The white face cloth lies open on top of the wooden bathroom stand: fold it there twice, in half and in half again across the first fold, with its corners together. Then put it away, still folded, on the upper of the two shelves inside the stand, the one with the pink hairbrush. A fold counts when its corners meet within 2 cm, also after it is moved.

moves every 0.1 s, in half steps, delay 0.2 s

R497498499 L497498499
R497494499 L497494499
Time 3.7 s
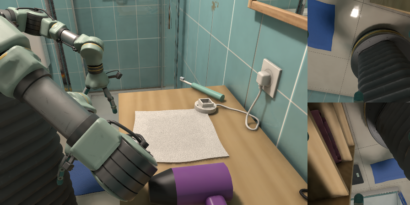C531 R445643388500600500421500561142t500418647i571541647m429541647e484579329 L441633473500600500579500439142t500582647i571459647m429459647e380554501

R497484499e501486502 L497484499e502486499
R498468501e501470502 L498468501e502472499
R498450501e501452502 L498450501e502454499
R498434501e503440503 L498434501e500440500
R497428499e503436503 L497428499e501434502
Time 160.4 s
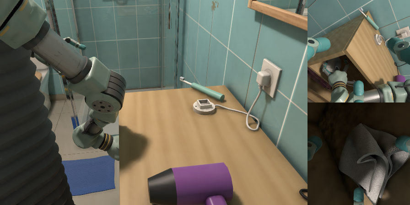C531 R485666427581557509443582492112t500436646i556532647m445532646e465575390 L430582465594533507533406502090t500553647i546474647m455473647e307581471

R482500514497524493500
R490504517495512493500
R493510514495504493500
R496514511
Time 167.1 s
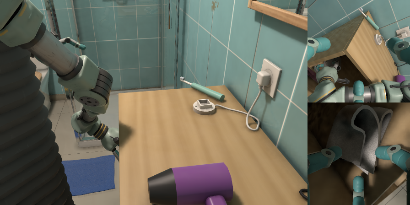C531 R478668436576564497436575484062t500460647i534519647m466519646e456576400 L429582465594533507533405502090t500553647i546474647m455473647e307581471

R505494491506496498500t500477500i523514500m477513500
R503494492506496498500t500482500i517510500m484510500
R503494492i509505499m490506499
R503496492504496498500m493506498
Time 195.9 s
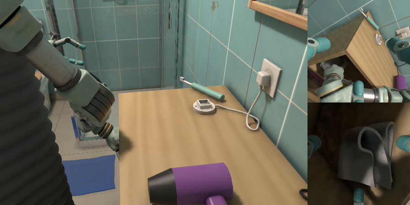C531 R484664431578562490438579504115t500434647i556533647m443533647e457580389 L430582465594533507533405502090t500553647i546474647m455473647e307581471

R500502496
R501506493
R502506488
R499504487
R497502484
R495500483
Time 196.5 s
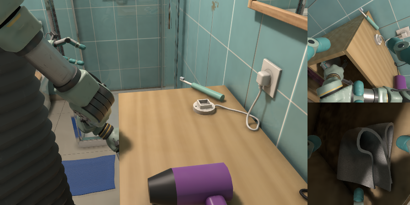C531 R484665430578562490438579504115t500434647i556533647m443533647e457581388 L430582465594533507533405502090t500553647i546474647m455473647e307581471

R495498483
R493498483
R493496483e505500496
R493498483
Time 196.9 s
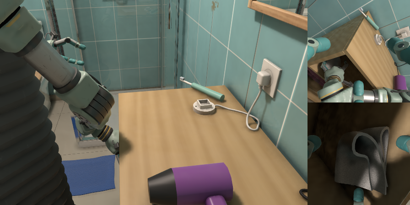C531 R483666428578562490438579504115t500434647i556533647m443533647e457581386 L430582465594533507533405502090t500553647i546474647m455473647e307581471

R493498483
R494498485
hold
hold
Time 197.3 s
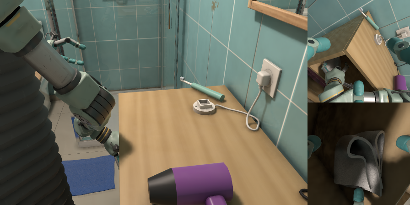C531 R482666426578562490438579504115t500434647i556533647m443533647e458581385 L430582465594533507533405502090t500553647i546474647m455473647e307581471

hold
hold
R498494501
R497490503
R493484505501498502500
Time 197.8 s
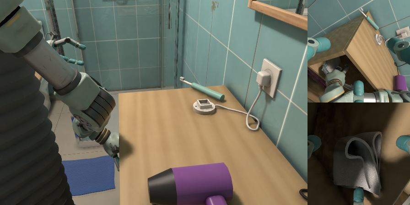C531 R482666425578562490438579504115t500434647i556533647m443533647e458581384 L430582465594533507533405502090t500553647i546474647m455473647e307581471

R490478507502494506500
R485474505503488507500
R477472503505482511500
R470478500503478512500
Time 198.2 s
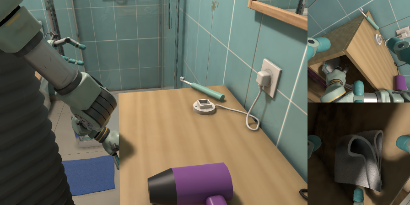C531 R481663426577563492437577503115t500434647i556533647m443533647e460580383 L430582465594533507533405502090t500553647i546474647m455473647e307581471

R462484497503476512500
R456490495503478512500
R456496493502482510500
R463498494501486508500
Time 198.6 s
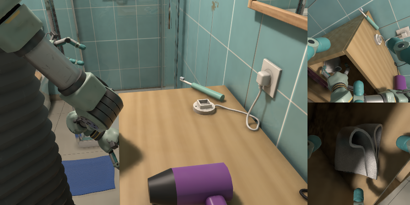C531 R475661426573568502432573497115t500434647i556533647m443533647e464579378 L430582465594533507533405502090t500553647i546474647m455473647e307581471

R470500496501490506500
hold
hold
R497498499500498500500
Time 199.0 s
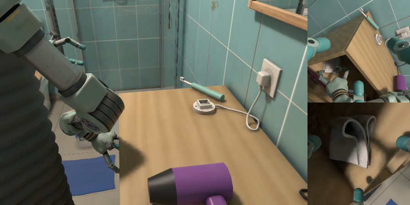C531 R470661426570571507429570493115t500434647i556533647m443533647e465579376 L430582465594533507533405502090t500553647i546474647m455473647e307581471

hold
hold
hold
R499498498
R497498499
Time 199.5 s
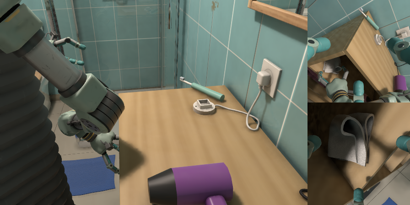C531 R470661426570571508429570492115t500434647i556533647m443533647e465579376 L430582465594533507533405502090t500553647i546474647m455473647e307581471

R488490497499500507500
R473482494499500513500
R458470490499500522500
R446464486497500528500
R437458486496500532500e525486483
R435456485495500533500
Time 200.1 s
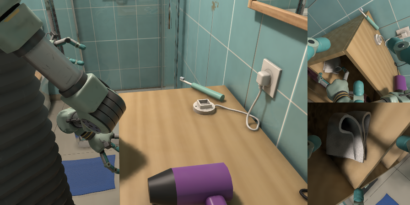C531 R466659425565576507424565492115t500434647i556533647m443533647e467578374 L430582465594533507533405502090t500553647i546474647m455473647e307581471

R434456487495500535500
R435456487495500535500
R442462488496500530500
R451468488498500525500
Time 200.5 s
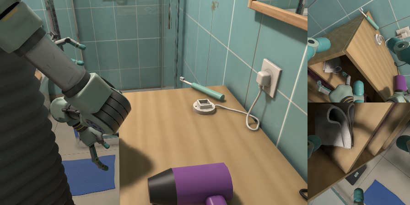C531 R454652423548588505413548490115t500434647i557533647m443533647e471576371 L430582465594533507533405502090t500553647i546474647m455473647e307581471

R468478492498500516500
R482486495
hold
hold
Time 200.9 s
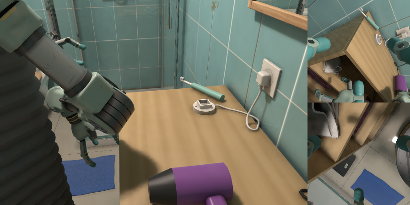C531 R448648421538592504408539489115t500434647i557533647m443533647e472575370 L430582465594533507533405502090t500553647i546474647m455473647e307581471

hold
hold
hold
hold
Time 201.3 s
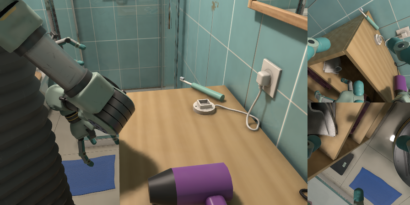C531 R448648421538593504408538489115t500434647i557533647m443533647e472575369 L430582465594533507533405502090t500553647i546474647m455473647e307581471

hold
hold
hold
hold
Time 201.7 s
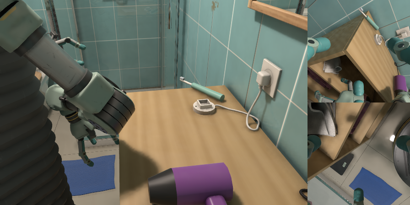C531 R448648421538593504408538489115t500434647i557533647m443533647e472575369 L430582465594533507533405502090t500553647i546474647m455473647e307581471

hold
hold
hold
hold
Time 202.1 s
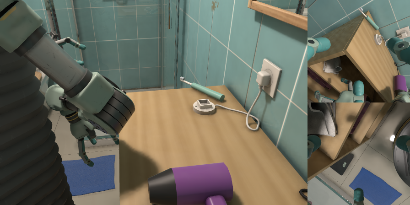C531 R448648421538593504408538489115t500434647i557533647m443533647e472575369 L430582465594533507533405502090t500553647i546474647m455473647e307581471

done
